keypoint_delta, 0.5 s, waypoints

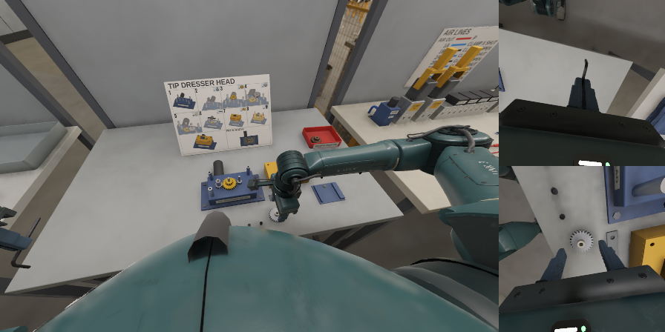R 92 495 238, -1 100 1, -18 -1 98, 61. L -459 350 94, 0 100 0, -98 0 -18, 4. Base. Head -10 50. Camera 1398, 0 77 64, 100 0 0

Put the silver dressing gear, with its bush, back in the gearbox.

R500537500500501500500501500 L500500500504499501495499500 B500500500 E500500
